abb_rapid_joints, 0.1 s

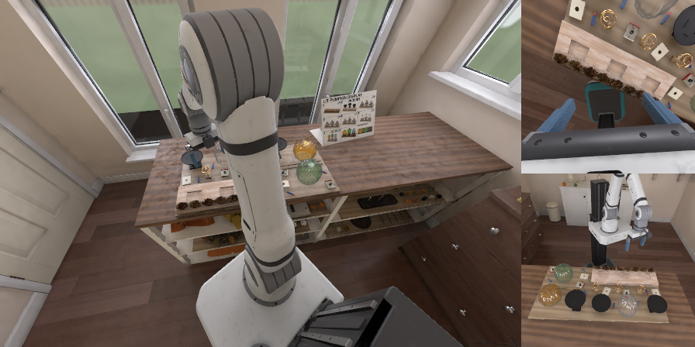R joints 9 11 114 0 55 -9, 496 -72 313, 0 0 -100, 0 -100 0, 110. Torso joints 543. Base. Head -40 49. Camera -14 97 792, 50 -42 -76, -64 -77 0
MoveAbsJ [9.1,11.2,113.7,-0.2,55.2,-9.0], vmax, fine, tool0;
g_MoveTo 110.0;
Set_torso [543.2];
Set_base [0.0,0.0,0.0];
Set_head [-40.0,49.1];

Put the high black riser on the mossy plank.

MoveAbsJ [9.4,11.8,113.1,0.0,55.3,-8.9], vmax, fine, tool0;
Set_base [1.5,0.3,-6.8];
